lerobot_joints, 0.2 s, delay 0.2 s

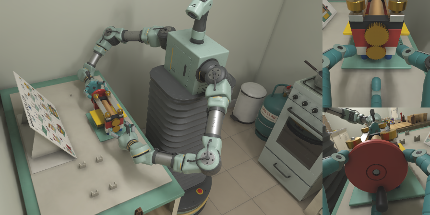R joints 69 58 -114 78 -12 86 153, 440 -219 921, 0 100 0, 73 0 -69, 89, tips 0 -53 146, 46 26 146, -45 26 146. L joints 50 48 -75 100 -56 45 -156, 441 50 898, 0 -95 -31, -86 -15 48, 72, tips 0 44 147, 38 -22 147, -38 -22 146. Torso joints 380. Base. Camera 822 933 1847, -44 -64 -63, -86 50 9
{"right_j1.pos": 69.1, "right_j2.pos": 57.6, "right_j3.pos": -114.0, "right_j4.pos": 77.8, "right_j5.pos": -12.2, "right_j6.pos": 86.3, "right_j7.pos": 152.7, "right_grip.pos": 63, "right_thumb_x.pos": 0.0, "right_thumb_y.pos": -52.7, "right_thumb_z.pos": 145.7, "right_index_x.pos": 46.4, "right_index_y.pos": 25.8, "right_index_z.pos": 146.1, "right_middle_x.pos": -44.7, "right_middle_y.pos": 26.1, "right_middle_z.pos": 146.0, "left_j1.pos": 50.0, "left_j2.pos": 48.1, "left_j3.pos": -75.0, "left_j4.pos": 100.2, "left_j5.pos": -56.0, "left_j6.pos": 44.5, "left_j7.pos": -155.7, "left_grip.pos": 50, "left_thumb_x.pos": 0.0, "left_thumb_y.pos": 44.0, "left_thumb_z.pos": 146.7, "left_index_x.pos": 38.0, "left_index_y.pos": -21.9, "left_index_z.pos": 146.5, "left_middle_x.pos": -37.8, "left_middle_y.pos": -21.7, "left_middle_z.pos": 146.4, "t1.pos": 380.1, "forward.pos": 0.0, "left.pos": 0.0, "turn_left.pos": 0.0}

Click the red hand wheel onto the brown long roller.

{"right_j1.pos": 69.1, "right_j2.pos": 57.5, "right_j3.pos": -114.0, "right_j4.pos": 77.6, "right_j5.pos": -12.4, "right_j6.pos": 86.5, "right_j7.pos": 152.6, "right_grip.pos": 62, "right_thumb_x.pos": 0.0, "right_thumb_y.pos": -54.6, "right_thumb_z.pos": 145.6, "right_index_x.pos": 47.4, "right_index_y.pos": 26.4, "right_index_z.pos": 146.6, "right_middle_x.pos": -46.3, "right_middle_y.pos": 26.8, "right_middle_z.pos": 146.1, "left_j1.pos": 52.1, "left_j2.pos": 52.7, "left_j3.pos": -73.2, "left_j4.pos": 102.8, "left_j5.pos": -55.2, "left_j6.pos": 48.2, "left_j7.pos": -155.0, "left_grip.pos": 51, "left_thumb_x.pos": 0.0, "left_thumb_y.pos": 44.5, "left_thumb_z.pos": 146.4, "left_index_x.pos": 38.6, "left_index_y.pos": -21.9, "left_index_z.pos": 146.2, "left_middle_x.pos": -38.3, "left_middle_y.pos": -21.9, "left_middle_z.pos": 146.4, "t1.pos": 380.1, "forward.pos": 0.0, "left.pos": 0.0, "turn_left.pos": 0.0}
